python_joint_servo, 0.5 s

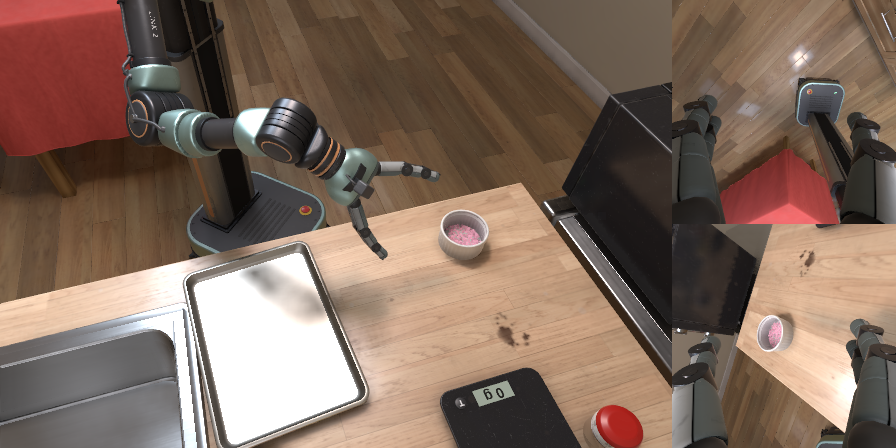R joints 28 35 87 -127 68 -61, 685 -385 160, 72 27 -64, -24 -77 -60, 126, tips 0 -75 146, 12 74 147, -12 74 147. L joints -6 142 118 -44 62 -71, 411 361 302, 0 0 -100, 0 -100 0, 126, tips 0 75 145, 12 -74 147, -12 -74 147. Torso joints 778. Camera 836 -880 763, -30 55 -78, 88 48 -1
right.servo_j([0.480, 0.611, 1.522, -2.224, 1.185, -1.068])
right.gripper.move(0.126)
right.move_thumb(0.000, -0.075, 0.146)
right.move_index(0.012, 0.074, 0.147)
right.move_middle(-0.012, 0.074, 0.147)
left.servo_j([-0.111, 2.471, 2.058, -0.771, 1.090, -1.236])
left.gripper.move(0.126)
left.move_thumb(0.000, 0.075, 0.145)
left.move_index(0.012, -0.074, 0.147)
left.move_middle(-0.012, -0.074, 0.147)
torso.move(0.778)

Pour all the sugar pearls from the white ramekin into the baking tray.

right.servo_j([0.501, 0.447, 1.429, -2.363, 1.106, -1.542])
